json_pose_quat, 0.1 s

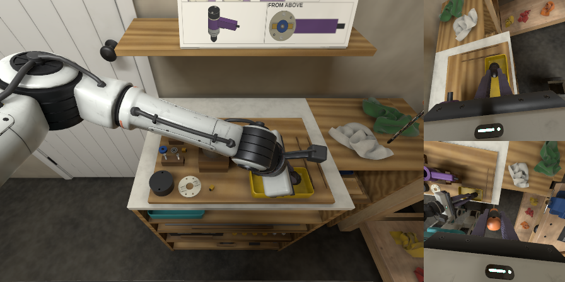R 403 -373 391, 0 0 -100, 0 -100 0, 33. L 388 -204 105, 24 -54 -81, -97 -6 -25, 19. Base. Head 0 52. Camera 145 0 562, 62 0 -79, 0 -100 0
{"right": {"position": [0.403, -0.373, 0.391], "rotation": [0.000, -1.000, 0.001, -0.001], "gripper": 0.033}, "left": {"position": [0.388, -0.204, 0.105], "rotation": [0.107, 0.667, -0.677, 0.291], "gripper": 0.019}, "base": [0.000, 0.000, 0.000], "head": [0.002, 0.907]}

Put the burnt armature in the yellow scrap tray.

{"right": {"gripper": 0.000}, "left": {"position": [0.389, -0.191, 0.095], "rotation": [0.126, 0.661, -0.672, 0.308], "gripper": 0.000}, "head": [0.002, 0.905]}
